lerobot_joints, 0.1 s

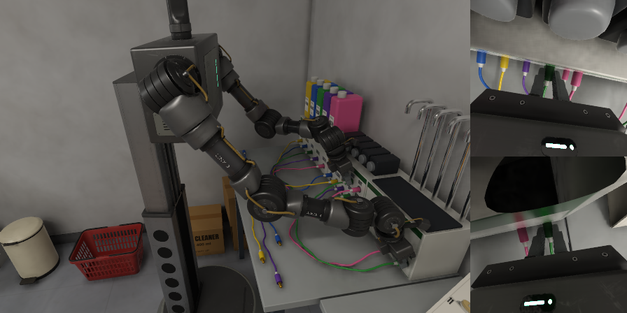R joints 33 3 5 54 -16 -64 -3, 687 -273 54, 40 9 -91, 23 -97 0, 16. L joints 36 0 -36 73 -41 -85 88, 609 60 122, 40 10 -91, 23 -97 0, 16. Torso joints 928. Base. Camera 294 -913 745, -11 88 -46, 99 9 -6
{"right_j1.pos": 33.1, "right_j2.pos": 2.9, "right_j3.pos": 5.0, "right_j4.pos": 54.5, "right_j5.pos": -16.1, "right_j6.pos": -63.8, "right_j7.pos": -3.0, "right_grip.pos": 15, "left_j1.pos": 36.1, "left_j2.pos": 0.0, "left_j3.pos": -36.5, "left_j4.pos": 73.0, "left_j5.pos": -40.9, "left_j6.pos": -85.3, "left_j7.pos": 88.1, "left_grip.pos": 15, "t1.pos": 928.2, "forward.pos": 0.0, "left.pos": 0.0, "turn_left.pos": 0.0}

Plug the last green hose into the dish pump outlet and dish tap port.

{"right_j1.pos": 35.7, "right_j2.pos": 2.8, "right_j3.pos": 3.9, "right_j4.pos": 49.3, "right_j5.pos": -14.8, "right_j6.pos": -60.3, "right_j7.pos": -3.6, "right_grip.pos": 0, "left_j1.pos": 38.2, "left_j2.pos": 0.7, "left_j3.pos": -38.4, "left_j4.pos": 70.1, "left_j5.pos": -39.2, "left_j6.pos": -82.1, "left_j7.pos": 88.0, "left_grip.pos": 0, "t1.pos": 928.2, "forward.pos": 0.1, "left.pos": 0.0, "turn_left.pos": 0.0}
